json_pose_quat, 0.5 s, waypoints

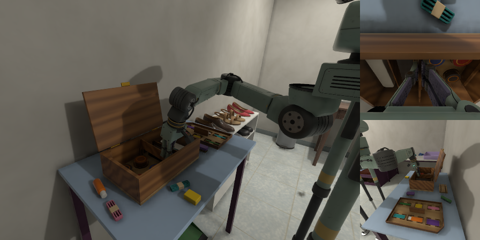R 617 223 83, 27 1 -96, -3 100 0, 5. Base. Camera 218 647 456, 58 -73 -36, -77 -63 3
{"arm": {"position": [0.617, 0.223, 0.083], "rotation": [0.137, -0.013, 0.990, 0.003], "gripper": 0.005}, "base": [0.000, 0.000, 0.000]}

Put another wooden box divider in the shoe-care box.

{"arm": {"position": [0.616, 0.223, 0.083], "gripper": 0.022}}
